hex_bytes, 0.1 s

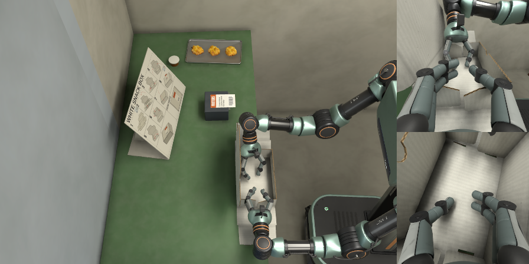R 140 1565 815, 7 81 -58, -94 -13 -30, 32, tips 0 -25 145, 12 25 147, -12 23 146. L 149 1506 701, 2 14 99, 99 11 -3, 19, tips 0 20 145, 12 -15 147, -12 -17 146. Base. Camera 2368, -5 83 55, 100 6 0

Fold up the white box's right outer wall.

8008008008008008009BE80080080080080080080080B8127F97FC8007FF80F813FFF80076C7DB8008687E18008707E1800800800
